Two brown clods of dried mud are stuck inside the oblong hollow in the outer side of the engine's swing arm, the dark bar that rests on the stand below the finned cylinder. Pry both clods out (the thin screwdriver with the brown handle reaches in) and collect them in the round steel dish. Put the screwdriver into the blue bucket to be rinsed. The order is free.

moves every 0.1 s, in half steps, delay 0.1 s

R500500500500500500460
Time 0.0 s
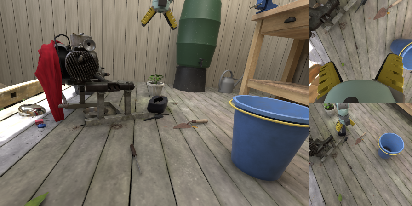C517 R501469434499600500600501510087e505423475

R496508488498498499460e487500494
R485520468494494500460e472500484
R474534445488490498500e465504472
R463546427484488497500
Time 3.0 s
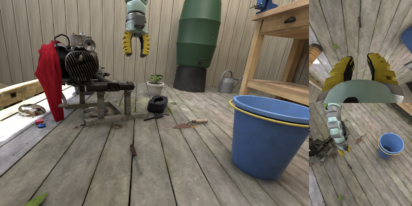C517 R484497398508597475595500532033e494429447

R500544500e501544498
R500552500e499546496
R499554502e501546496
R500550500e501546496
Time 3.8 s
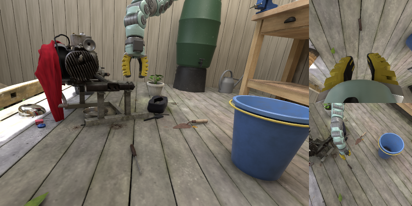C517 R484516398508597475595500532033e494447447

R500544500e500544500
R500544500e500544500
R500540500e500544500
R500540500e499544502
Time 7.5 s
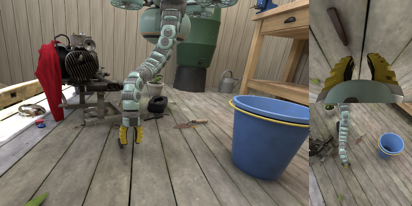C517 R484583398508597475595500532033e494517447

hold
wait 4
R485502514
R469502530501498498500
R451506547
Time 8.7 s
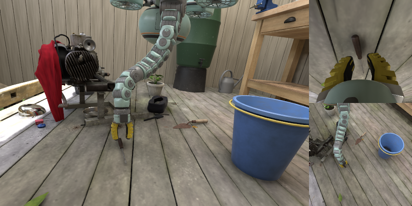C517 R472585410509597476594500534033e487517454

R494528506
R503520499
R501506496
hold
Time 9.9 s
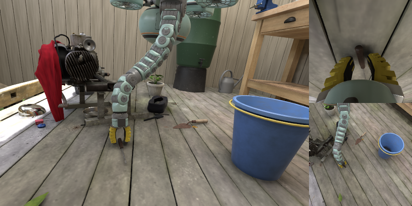C517 R471591411509597476594500534033e486517452

R500508500500498500500
R499508497
R498508499
R501508498
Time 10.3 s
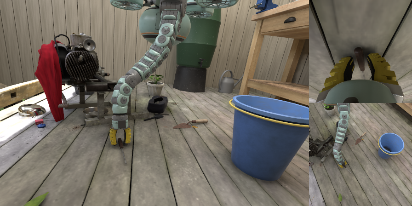C517 R471593411510597476594499535033e486517450

R500510500
R500500500
hold
hold
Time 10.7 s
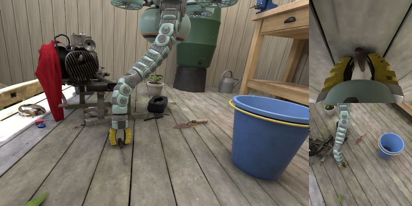C517 R471593411510597476594499535032e486517450

hold
hold
hold
R502500501500500500467
hold
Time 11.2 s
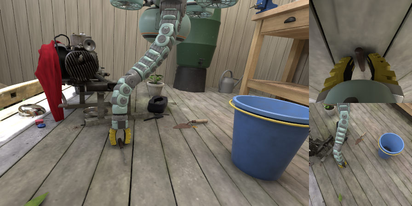C517 R471593411509597476594500535032e486517450

hold
hold
hold
hold
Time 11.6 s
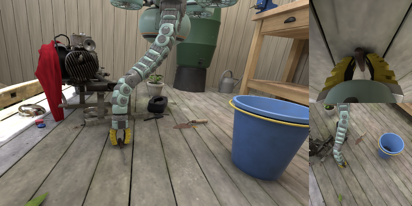C517 R471593411510597476594499535021e486517450

hold
hold
hold
hold
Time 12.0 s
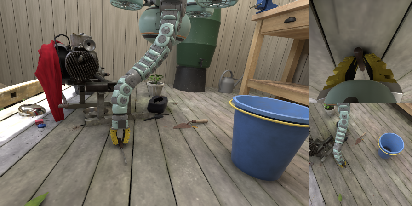C517 R471593411510597476594499535014e486517450

R501504498
hold
hold
R501482498
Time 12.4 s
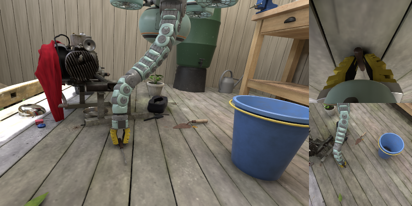C517 R471593411510597476594499535013e486517450

R501460498
R501446498
R499450502
R500468500
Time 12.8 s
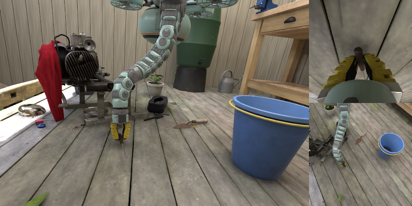C517 R471585411509597476594500535013e486517455

R499488502
hold
hold
hold
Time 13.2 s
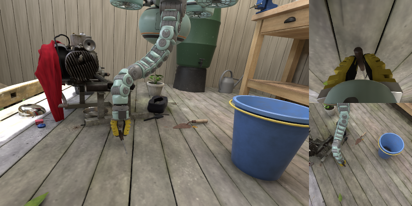C517 R471582411509597476594500535013e486516457

hold
hold
R499500502
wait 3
R500496500
R501486498e500486500
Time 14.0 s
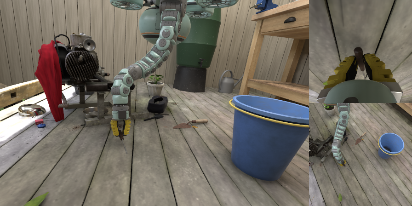C517 R471582411509597476594500535013e486516457

R500472500e501472498
R501458498e501456498
R501448498e499452502
R501442498e499450504
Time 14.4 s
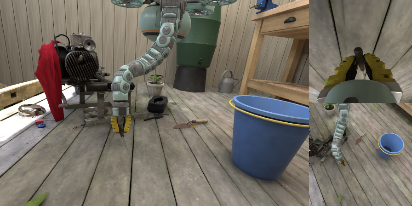C517 R471577411509597476594500535013e486511457

R500448500e499452502
R499450502e500452500
R500454500e500452500
R500450500e500452500
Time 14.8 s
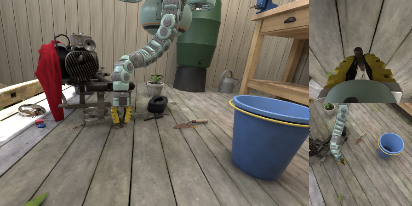C517 R471566411509597476594500535013e485501458

R501450498e500452500
R501452498e500452500
R500456500e499454497
R500456500e501454498
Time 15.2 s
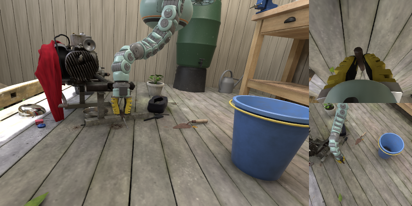C517 R471556411509597476594500535013e485492458

R500456500e501454498
R500464500e502456494
R500478500e500470494
Re501488498
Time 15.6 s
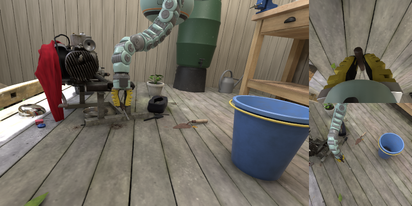C517 R471548411509597476594500535013e486483458

hold
R499500502
hold
hold
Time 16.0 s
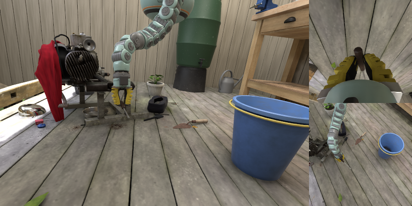C517 R471547411509597476594500535013e486481457

R503490505500510500500
R504484514502520501500
R506482521502530501500
R504486520503536499500
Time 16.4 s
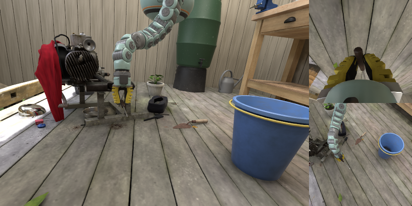C517 R471545412507597476596500529013e486481460

R503488516503542499500
R503488509503542499500
R503490509502542501500
R503492509502540501500
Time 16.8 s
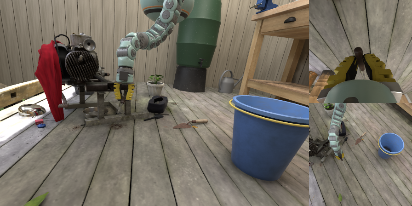C517 R472543416501597476600499502013e489482464

R503494509502540501500
R502492507501540498500
R501492504501542498500
R500494506503542499500
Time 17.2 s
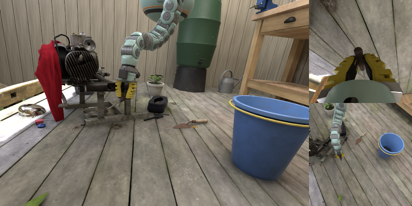C517 R472541417494597477597500474013e493483466

R502496507503540499500
R502496507503540499500
R502494507502540501500
R503494505502540501500
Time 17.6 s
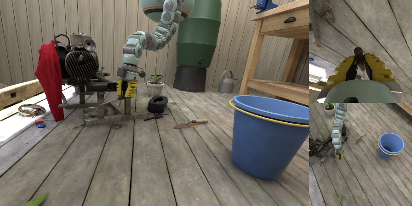C517 R472540419490598481585499448013e496483466

R501494504503540499500
R500496506503542497500
R500494506503542499500
R501496504501540498500
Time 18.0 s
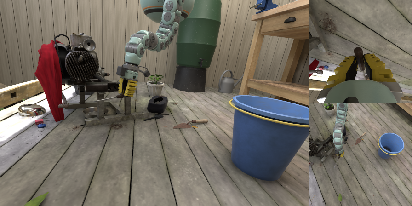C517 R473539420486598486567499426013e499484464

R503496505501540498500
R503496505503540499500
R503494505503540499500
R501494504501540498500
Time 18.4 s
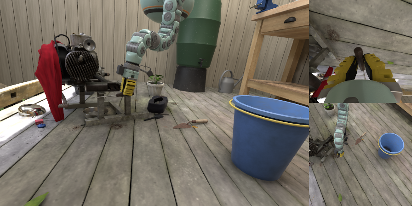C517 R473538421483598491544499410013e502484462

R499494504501542498500
R501496503501542498500
R501496503500540500500
R501496504501540498500
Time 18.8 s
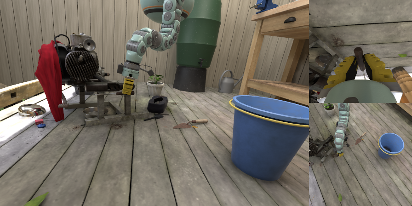C517 R473537422483598497516500401013e504483458

R501496504501540498500
R501496504501542498500
R501496503501542498500
R499496502501540498500
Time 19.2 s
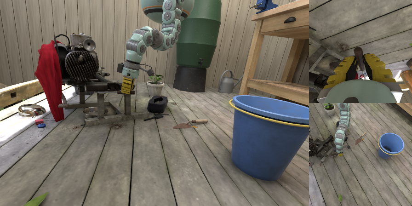C517 R473536423484599502488500401013e506482456

R501496503499540497500
R501496503498540499500
R501496504500542500500
R503496505501540498500
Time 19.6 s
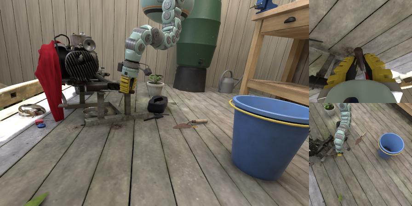C517 R473535424486599505461499408013e507481453

R501496504499540497500
R500496506499540497500
R500496506501542498500
R499496510501542498500
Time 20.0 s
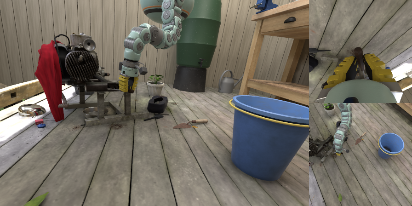C517 R473534424489599508436499423013e507480451

R496498513499540497500
R491496520499538497500
R483498532500526500500
R475498542500514500500
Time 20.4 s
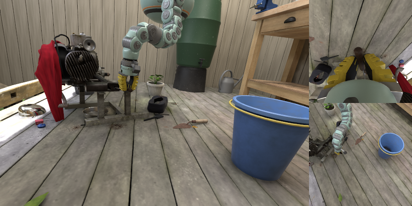C517 R473534427493599510417500444013e507479450

R482500534
R491500514500502500500
hold
hold
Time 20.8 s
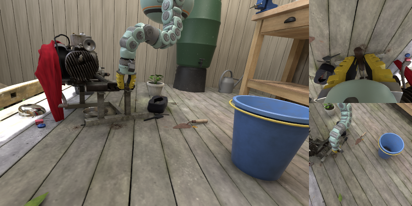C517 R469534434494599511414500449013e505480453

hold
hold
R496512513
R491522522
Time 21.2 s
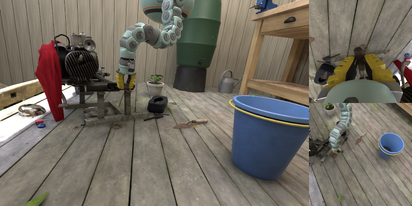C517 R469534433494599511414500449013e505480453

R486522529
R484514528
R484508528
R488506523
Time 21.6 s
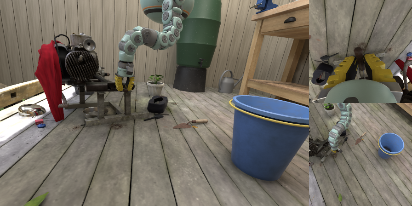C517 R467537438494599511414500449013e504482456

R493502515
R498500506
hold
R500500500
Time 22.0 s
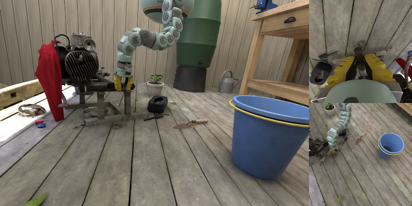C517 R465538441494599511414500449013e503482458

hold
R499500502
R496500505
R496502507
R496502507
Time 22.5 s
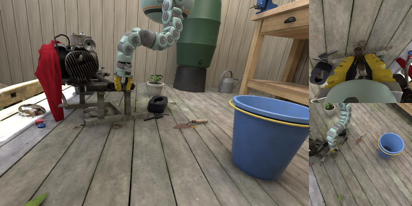C517 R465538442494599511414500449013e502482458

R496500507
R496500507
R496500507
R496500507
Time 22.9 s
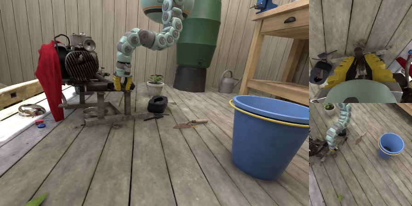C517 R464538443494599511414500449013e502482459

R496500507
R494500511
R499500502
hold
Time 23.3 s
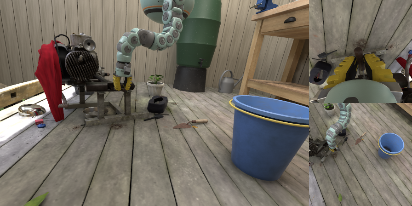C517 R464538443494599510414500449013e501483460

hold
hold
hold
hold
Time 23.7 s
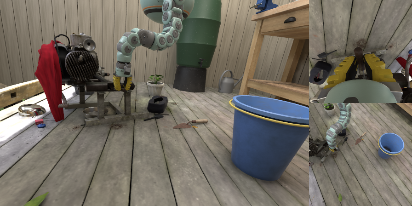C517 R464538443494599511414500449013e502483460

R508500507502492501500
R517500512502482501500
R525500519500474500500
R524500523500472500500
R523502525500472500500
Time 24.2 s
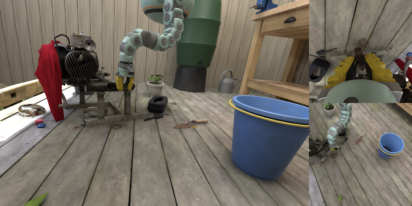C517 R467538445492599510419500441013e505483463

R523502525500472500500
R522500524500472500500
R521500526500470500500
R520502528501470498500
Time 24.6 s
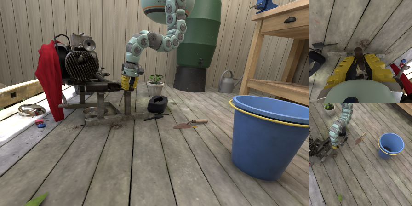C517 R472538450490599508433500426013e510484470

R516500527501472498500
R509500511
R498498493499502497500
R484496472497524497500
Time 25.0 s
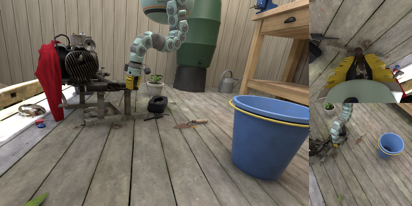C517 R475538455489599507447500415013e513484476

R476494458495536496500
R475492449496540494500
R473490449497540497500
R473494455497540497500
